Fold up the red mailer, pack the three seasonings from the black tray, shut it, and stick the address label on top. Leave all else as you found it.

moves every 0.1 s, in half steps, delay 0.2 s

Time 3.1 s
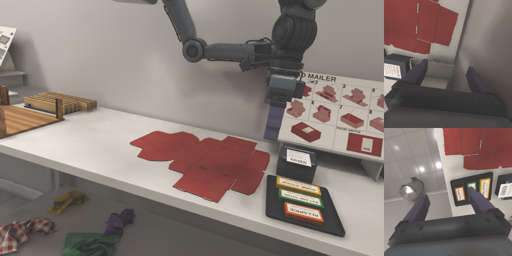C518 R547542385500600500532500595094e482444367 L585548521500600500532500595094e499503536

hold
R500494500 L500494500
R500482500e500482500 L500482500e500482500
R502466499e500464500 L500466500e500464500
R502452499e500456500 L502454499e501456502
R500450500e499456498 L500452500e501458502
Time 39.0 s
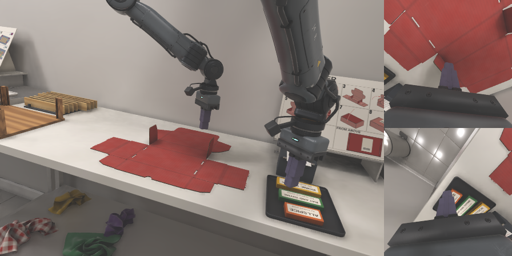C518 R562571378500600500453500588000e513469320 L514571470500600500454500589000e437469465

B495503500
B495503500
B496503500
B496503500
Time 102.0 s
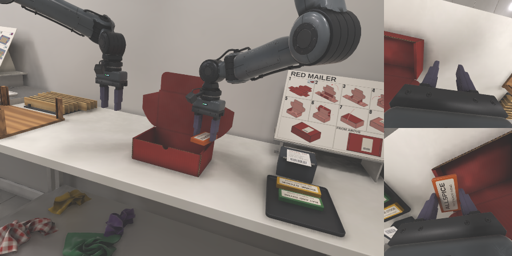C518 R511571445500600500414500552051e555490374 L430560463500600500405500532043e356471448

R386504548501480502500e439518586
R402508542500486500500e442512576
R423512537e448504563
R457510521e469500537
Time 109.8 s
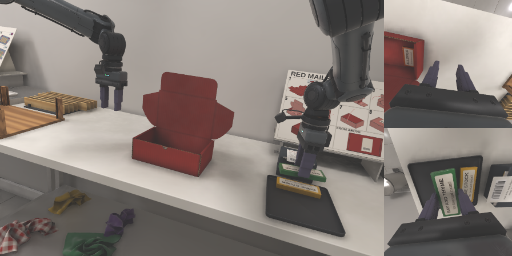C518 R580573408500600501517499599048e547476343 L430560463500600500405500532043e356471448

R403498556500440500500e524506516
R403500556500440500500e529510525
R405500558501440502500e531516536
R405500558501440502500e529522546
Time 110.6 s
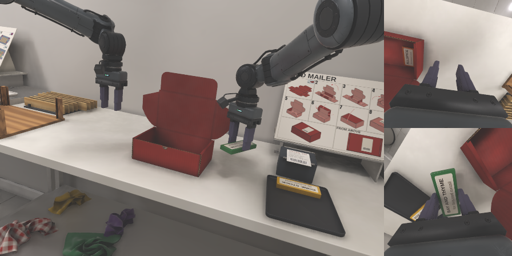C518 R538570433500600500433500574048e557480354 L430560463500600500405500532043e356472448

R390500550500462500500
R388500551500466500500
R389504548500470500500
R393506547501474502500
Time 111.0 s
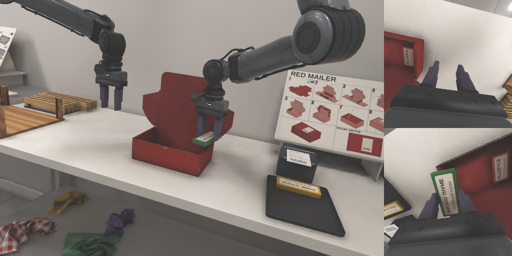C518 R514570444501600500413500549048e557488370 L430560463500600500405500532043e356471448

R412510541501484502500
R432512532498494501500
R462508517
hold
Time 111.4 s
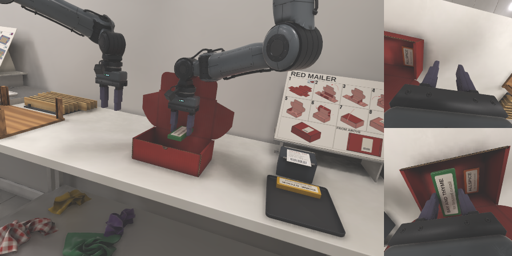C518 R492572454500600500406500534048e549494388 L430560463500600500405500532043e356471448

R502500499
hold
R498502501
R501518502
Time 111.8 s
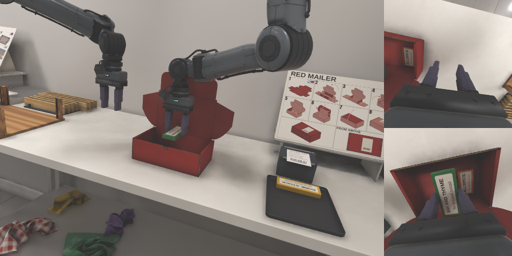C518 R489573455500600500406500534048e545495391 L430560463500600500405500532043e356471448

R503538503
R504560505e514498538
R502574506
R504568507
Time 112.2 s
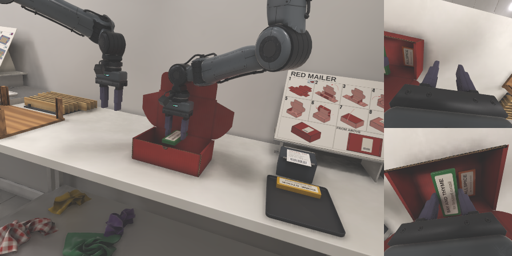C518 R489579456500600500406500534048e546495394 L430560463500600500405500532043e356471448

R502552506
R503538503
R501528504501500502510
R500516503500500500508
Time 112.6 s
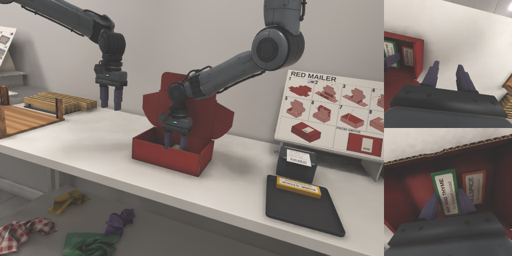C518 R490593457500600500406500534048e546495402 L430560463500600500405500532043e356471448

hold
hold
R500496497
R500478497
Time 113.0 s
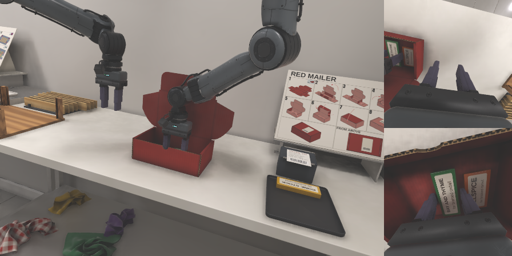C518 R490596458500600500406500534057e544495404 L430560463500600500405500532043e356471448

R500454497
R498420494
R502394490500502500512
R536406480500518500500
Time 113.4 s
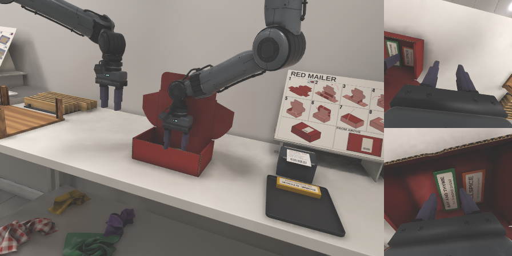C518 R490588457500600500406500534056e546495401 L430560463500600500405500532043e356471448

R575436470500534500500
R605470463499544498500e525482410
R616496461499552498500
R622506461500556500500
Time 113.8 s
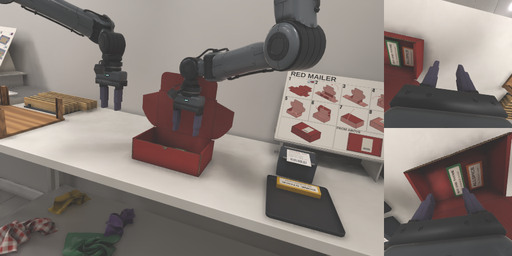C518 R501570452499600500413499550068e548494384 L430560463500600500405500532043e356471448

R621508460500556500500
R621508460499554498500e490476433
R621508462500554497500e479482444
R622506461502554499500e465488456
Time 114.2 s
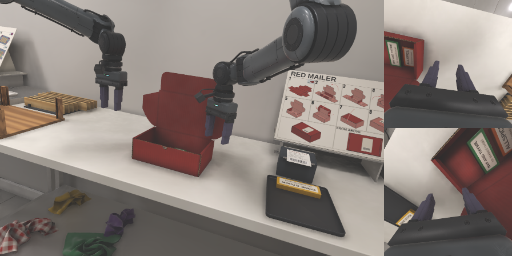C518 R527572443499600500441500581068e550488365 L430560463500600500405500532043e356471448

R620506458500554500500e454494474
R621508460500554500500e455500494
R621508460499554498500e461508510
R621506460499554498500e473514523
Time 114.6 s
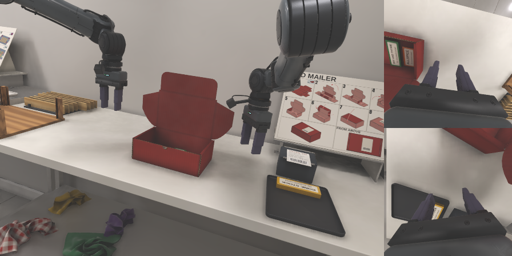C518 R554573434499600500479499598068e542485356 L430560463500600500405500532043e356471448

R618506462499552498500e486518533
R602506468500546500500e500516534
R579504475500536500500
R544502486499520498500
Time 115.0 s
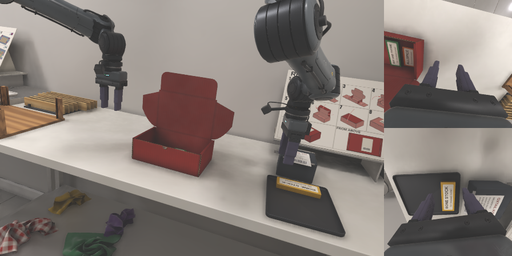C518 R580575425499600500519500598068e535488360 L430560463500600500405500532043e356471448

hold
hold
hold
R502516499
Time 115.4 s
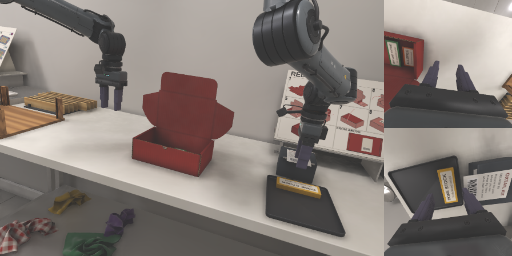C518 R588575423500600500532500595068e536490364 L430560463500600500405500532043e356471448

R503538497
R503558497
R503568497
R500580494497504500504
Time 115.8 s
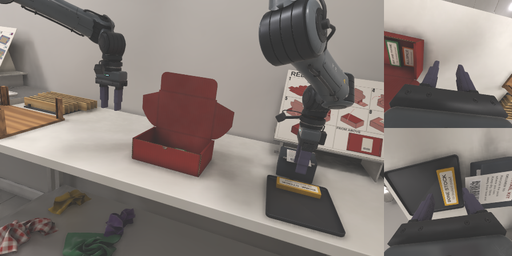C518 R588581423500600500531500595066e538489363 L430560463500600500405500532043e356471448

R498500504498500501500 L500498503
R498500504
R500502506496500501497 L498498501
hold
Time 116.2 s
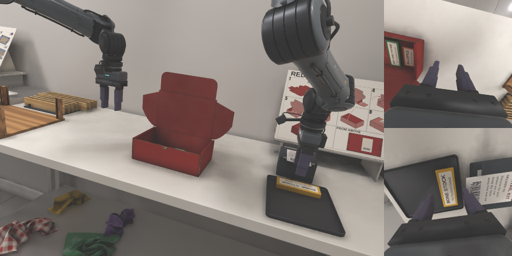C518 R588581422500600504530496595068e539489362 L431560463500600500405500532043e356471448

hold
R499502493504504499500
R499504490507506496500
R497506487510504497500
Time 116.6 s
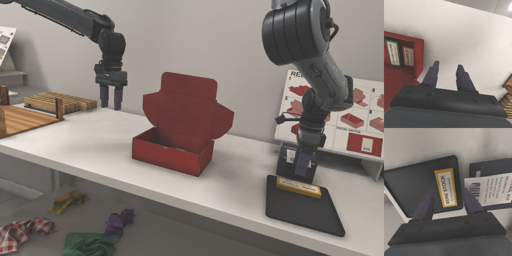C518 R589581423500600503531497595064e539489363 L430560463500600500405500532043e356471448

R497504490510500497500
hold
R499502498
hold
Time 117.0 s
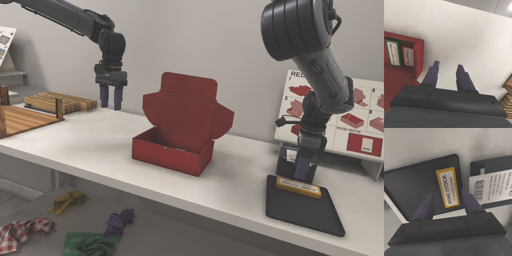C518 R588582421503600509532490594064e537487358 L430560463500600500405500532043e356471448

hold
hold
hold
R504514502504500499500
R505530503507500496500
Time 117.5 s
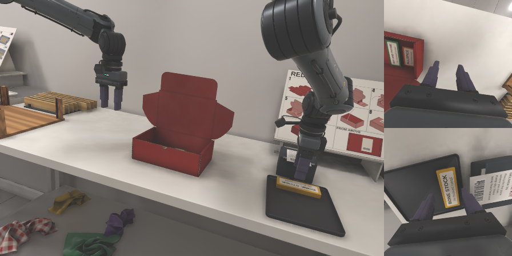C518 R588582421503600509532490594064e537487357 L430560463500600500405500532043e356471448

R504540505
R501544504502500499500
R502538506500500500500
R501528502496500501500
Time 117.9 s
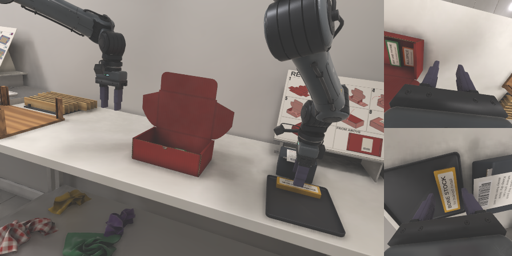C518 R589589422504599513532487594064e538487358 L430560463500600500405500532043e356471448

R500522500494500502500
R500518500493502504460
R500510500494502502460
R500502500497500500460
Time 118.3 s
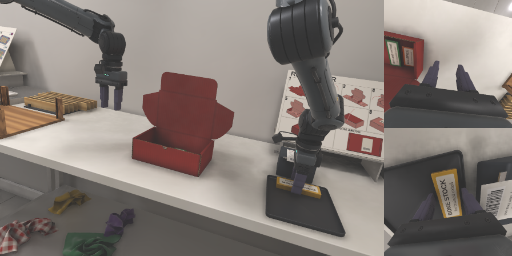C518 R589596422503600509532490594064e541488362 L430560463500600500405500532043e356471448

hold
R500500500500500500460
R500500500500500500490
R500496500500500500490
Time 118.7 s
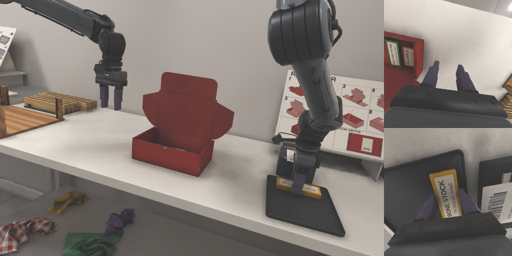C518 R589596422503600507533492594052e542489363 L430560463500600500405500532043e356471448

R499480496500500500490e500492487
R498456491
R501424492497500503500
R496400495491496505500
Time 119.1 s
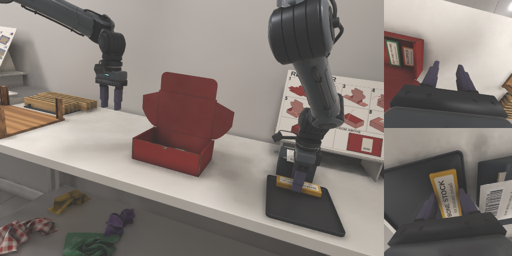C518 R589593421503600507533492594052e542488362 L430559463500600500405500532043e356471448

R471404503490478503500
R441426511490460501500
R416460519493448501500e490490479
R403488528498442501500e514482464
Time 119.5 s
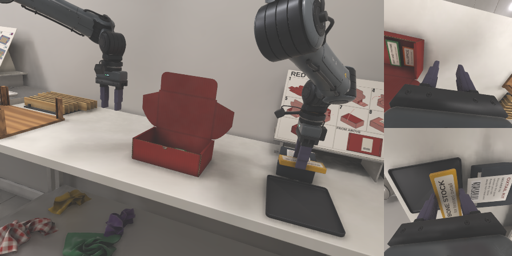C518 R584573421501600502522498597052e535488360 L430560463500600500405500532043e356471448

R398500529500440500500e530478461
R396500529500438500500e541480470
R397500528501438502500e551482485
R397500528501440502500e557488499
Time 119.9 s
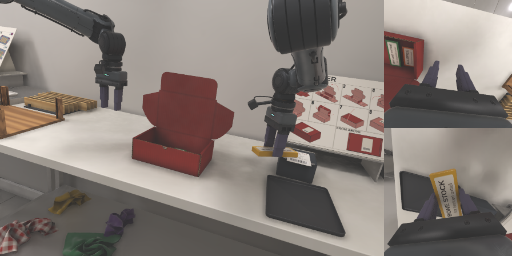C518 R563570427501600500478500598052e537484353 L430560463500600500405500532043e356471448

R396500529500440500500e560498517
R397500530500438500500e554508535
R398500538501440502500e541518554
R395502543500440503500e526526570
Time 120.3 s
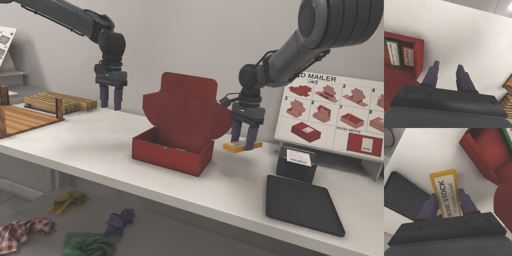C518 R540570433501600500436500577052e550482352 L430560463500600500405500532043e356471448

R393504550498444501500e505532583
R395506553500452500500e489534586
R408510547500472500500
R431512533500490500500
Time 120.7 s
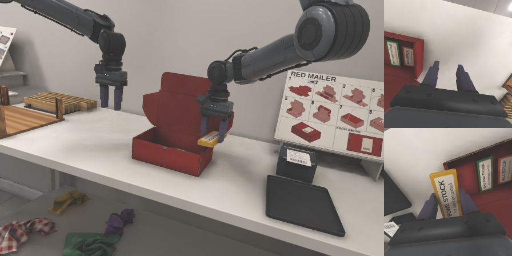C518 R517571443500600500409500542052e556487367 L430560463500600500405500532043e356471448

R462508517
R490502506
R500500500
hold
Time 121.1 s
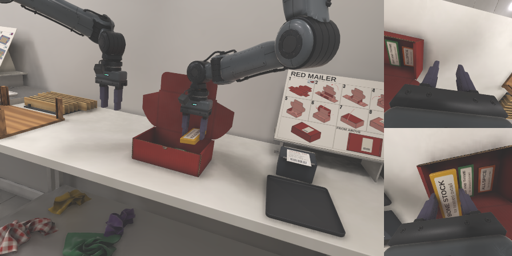C518 R505573450501600500406501534052e553492380 L430559463500600500405500532043e356471448

R500502500
R502518499
R500538497
R499560498
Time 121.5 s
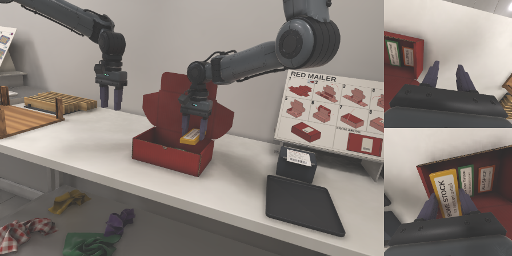C518 R505574450500600500406500534052e553492380 L430560463500600500405500532043e356471448

R499574498
R500568500
R501554502
R501540504
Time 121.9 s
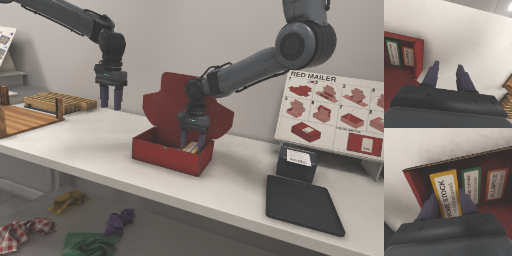C518 R505588449501600500406501534052e555492386 L430560463500600500405500532043e356471448

R501528504501500502510
R500514503501500502508
hold
hold
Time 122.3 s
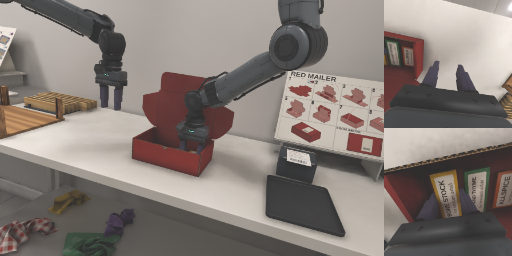C518 R505596450500600501406500534052e553493391 L430560463500600500405500532043e356471448

hold
hold
R500496500 L500498500500502500504
R502480499 L504496502502508499500
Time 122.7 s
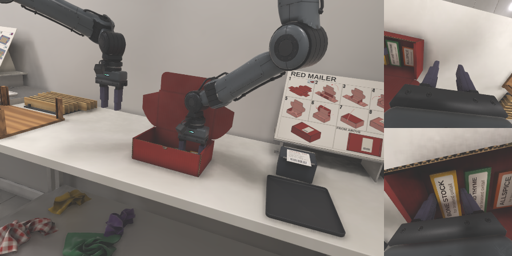C518 R505596450500600501406500534060e553493391 L430560463500600500405500532043e356471448

R502456499 L507494505502518496500
R500422500e511494470 L512490508502532493500
R500394500500496500487e505494456 L513486512505544490500
R513388497503482500500e500492445 L515484514507548489500
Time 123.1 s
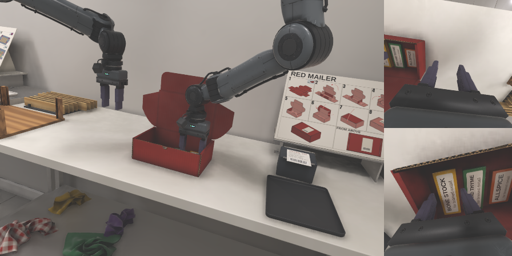C518 R505589450500600501406499534060e554492388 L431559463502600501409502541047e356470449

R522398492505466503500e497490442 L515484511505550490500
R535424491508452503500 L520484511505550490500
R540450492511444504500 L519484513507550489500
R541464489512440505500 L518484511505550488500
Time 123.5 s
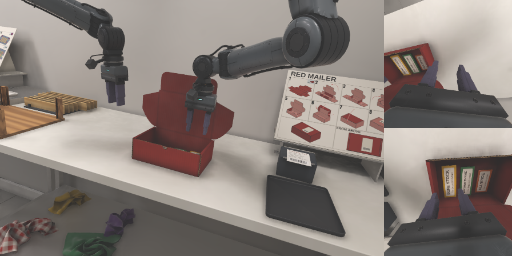C518 R508566449497600504401497517047e555490377 L435555466510599502431505572047e353466454

R541468489512438505500 L515484511505550490500
R541470489512438505500 L518484511505550490500
R541472489512440505500 L516484510505550490500
R539472487512440505500 L515484511505548490500
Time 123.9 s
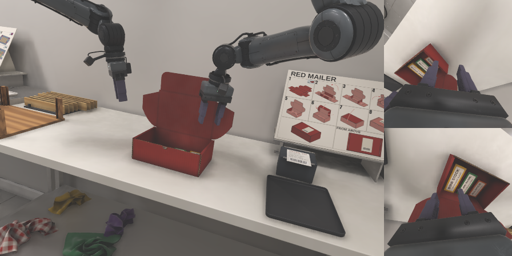C518 R517558446490599511405494470047e566485372 L439551469519598501464506593047e351462458

R538470486512440505500 L516482513504548489500
R539468487512440505500 L521482516504550489500
R540468497512442505500 L525482523505548490500
R543468526511446507500 L538482544503540492500
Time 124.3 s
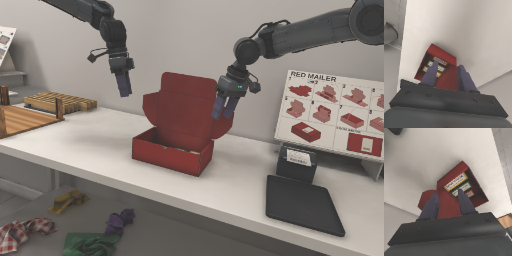C518 R526551443480597514429496430047e582475372 L442548471526596496502504600047e351460462

R543468553510454505500 L549482563503528495500
R534476571504474502500 L549484566503514497500
R520486567500492500500 L539488551
R507494542 L519494528
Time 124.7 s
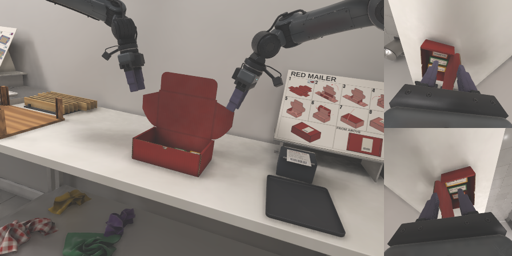C518 R535544451472595513460501408047e592467377 L452544482530595492528500596047e358464470

L508498509500500500500
R499502498 L499502498
hold
hold
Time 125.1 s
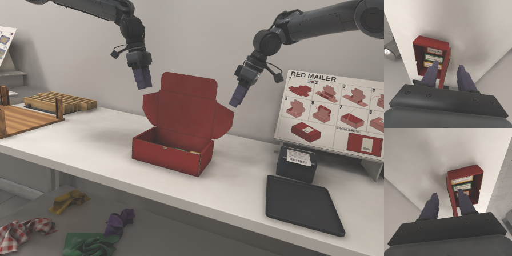C518 R537543458472595512461500408047e592470385 L455543487530595491529500596047e364466474

hold
R493514501500506500500 L503514497500496500500
R486528502500512500491 L506530495500492500491
R484538500 L509538492
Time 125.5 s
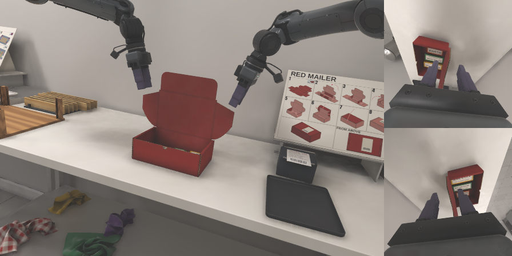C518 R537543458472595513460501408047e592470386 L455543488530595492528500596047e364466474

R487540503500502500481 L512540495500498500482
R490532506 L511532498
R494522502500500500467 L506522498500500500462
R497512500 L504512499
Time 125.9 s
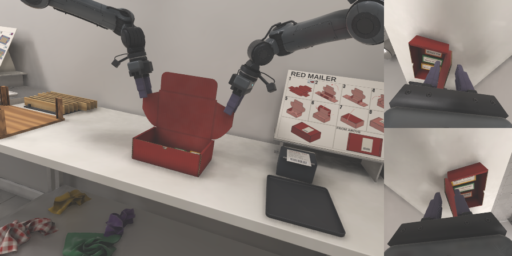C518 R533551459472595513456500410028e588473385 L457551486530595492525500597031e366470472

hold
hold
R501502502500504500500 L500500500500496500500
R497502497500516500500 L500500494500482500500
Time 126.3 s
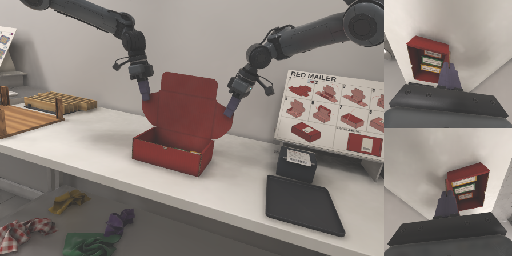C518 R533553459472595513457500410002e587474385 L458553486530595492525500597002e367471471

R493502492500532500500 L498500486500464500500
R484502482500554500500 L499500474500442500500
R478502477500572500500 L502500469500426500500
R473502478503578500500 L507502465502422499500
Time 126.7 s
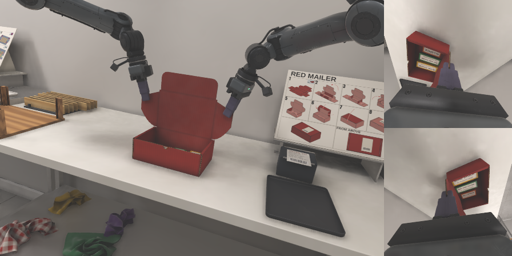C518 R532553458475595518442500419002e586474381 L458553484531595498506500600002e365471468

R470502481503576500500 L513502466503424497500
R471502485504568502500 L514502470503432497500e497512453
R474504488506556500500 L515502474503446495500e503508476
R477504491508548501500 L513504478505454496500e510508499
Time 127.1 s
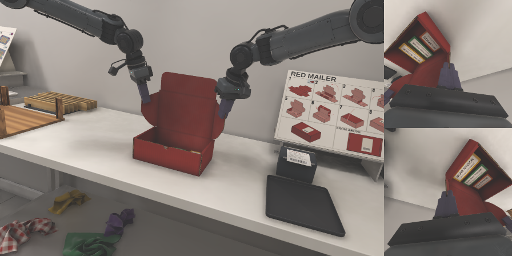C518 R526553454489595531407501464002e579475366 L459554477527595517450499586002e361473455

R477504491508544501500 L513504478506456495500
R477506491510540502500 L513504478505460493500
R479506491511536501500 L511506480508464491500
R479508491514534501500e448528497 L511508480509466492500
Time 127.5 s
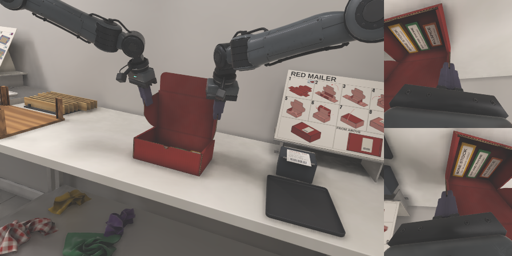C518 R522554451502593538400502501002e574476363 L462554473522593531422497563002e363476453

R481508490514534501500e430528483 L509508479511466491500
R480514486520532499500 L508512475515468487500e554540464
R479522479531528497500 L505520469525472484500e543538424
R482532470543520492500 L497530463538480480500e526528396
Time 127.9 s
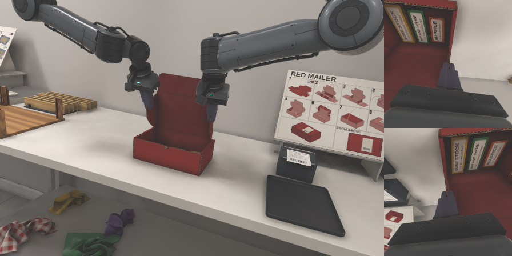C518 R518556449514588546404501527002e563483363 L463556469518588544408499540002e375483455

R486540465549508487500 L490538461547492481500e516516386
R488546468551500483500 L487544466551500483500e520510388
R492548472550498481500 L488546474551502483500e541508394
R493544480545498482500e406516504 L490542479548502485500e560506404
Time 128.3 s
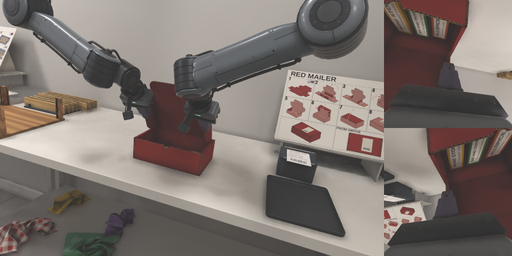C518 R514563443526566570407497537002e552484358 L463563462523566571404502529002e382489435

R495538485538498483517e393512505 L493536485541502489517e576506419
R497528487523498490500e417506508 L495524488525502492500e562504447
R498512494507500496500 L498510491e527500477
L500502497500500500500
